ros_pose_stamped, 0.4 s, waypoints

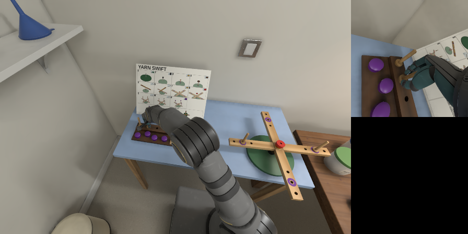R 463 402 51, 0 -1 -100, 77 64 -1, 18, tips 13 24 104, 18 53 105, 4 56 105. Base. Camera 16 173 682, 64 11 -76, 17 -99 0
pose: {position: {x: 0.4629, y: 0.4017, z: 0.0515}, orientation: {x: 0.424, y: 0.906, z: -0.003, w: 0.000}}
gripper: {position: 0.0180}
thumb: {thumb_x: 0.0131, thumb_y: 0.0243, thumb_z: 0.1038}
index: {index_x: 0.0178, index_y: 0.0535, index_z: 0.1048}
middle: {middle_x: 0.0037, middle_y: 0.0564, middle_z: 0.1050}
base: {forward: 0.0000, left: 0.0000, turn_left: 0.000}

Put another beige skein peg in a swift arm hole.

pose: {position: {x: 0.4626, y: 0.4019, z: 0.0446}, orientation: {x: 0.424, y: 0.906, z: -0.002, w: 0.000}}
gripper: {position: 0.0099}
thumb: {thumb_x: 0.0130, thumb_y: 0.0319, thumb_z: 0.1026}
index: {index_x: 0.0178, index_y: 0.0493, index_z: 0.1036}
middle: {middle_x: 0.0036, middle_y: 0.0538, middle_z: 0.1046}
base: {forward: 0.0002, left: 0.0000, turn_left: 0.000}
